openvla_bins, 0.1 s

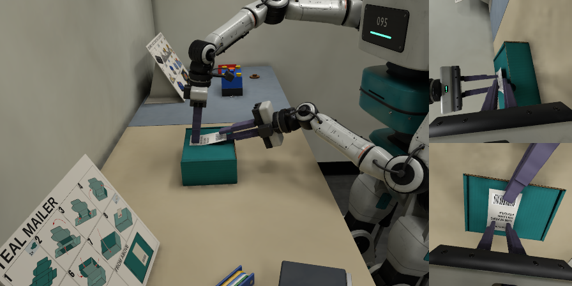R -58 -20 1163, -9 90 42, 1 42 -91, 30. L 32 -27 1152, -87 18 46, 38 84 39, 14. Base. Camera 1358, -5 -91 -42

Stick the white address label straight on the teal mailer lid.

128 128 128 128 128 128 60 128 128 128 128 128 128 28 128 128 128
